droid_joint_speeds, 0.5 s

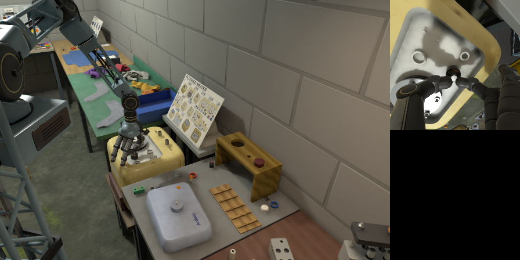R joints -18 79 -29 99 72 31 137, 615 -77 35, -9 2 -100, -95 30 10, 5, tips 0 -18 158, 30 104 172, 0 11 161, -30 105 171. Torso joints 822. Camera -455 -644 878, 83 19 -52, 23 -97 0

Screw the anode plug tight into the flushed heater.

[0.04, 0.03, -0.02, -0.05, 0.01, 0.07, 0.23, 1.00, 0.000, 0.000, 0.000, 0.000, -0.003, 0.002, 0.000, 0.000, 0.000, 0.000, -0.007, 0.004, -0.001]
